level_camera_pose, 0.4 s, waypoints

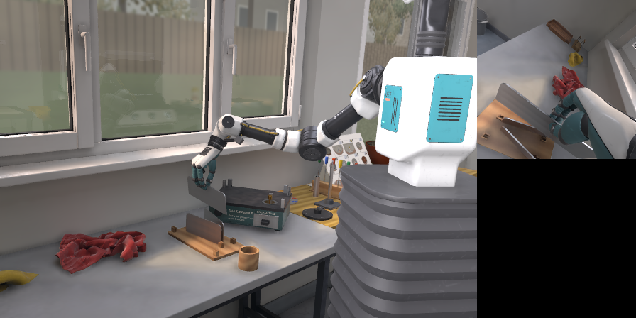R -100 425 1435, 4 100 4, -78 6 -62, 0, tips 15 39 124, 23 53 125, 6 52 125, -10 42 56, -21 40 53. Base. Camera 1394, 1 22 98, 100 -4 0
R475606609504600504422506438000t500500500i500500500m500500500r500500500l500500500 B500500500

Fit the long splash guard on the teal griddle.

R475602626504600501402504479000t502513495i499493497m500493496r500500499l501500500
